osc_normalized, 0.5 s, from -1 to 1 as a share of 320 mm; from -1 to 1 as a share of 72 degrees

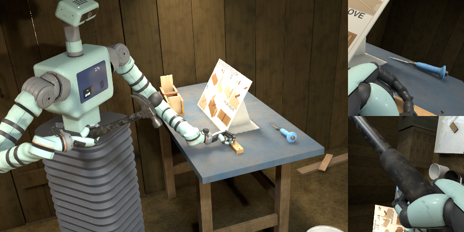R 321 -279 380, -3 95 32, 72 24 -65, 0, tips 33 56 80, 18 29 62, -2 29 60. L 568 354 28, 93 -2 -38, -8 -99 -13, 0, tips 14 -33 90, 16 -42 92, 6 -37 54. Base. Camera 1187 -1226 973, -46 78 -42, 88 48 -8

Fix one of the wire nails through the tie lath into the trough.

[0.000, 0.000, 0.000, 0.000, 0.000, 0.000, 1.00, 0.000, 0.000, 0.000, 0.000, 0.000, 0.000, 0.000, 0.000, 0.000, -0.001, -0.001, 0.054, 0.000, 0.000, 0.000, 1.00, 0.002, -0.017, -0.011, 0.004, 0.012, -0.011, 0.000, 0.000, 0.000, 0.000, 0.000, 0.000]
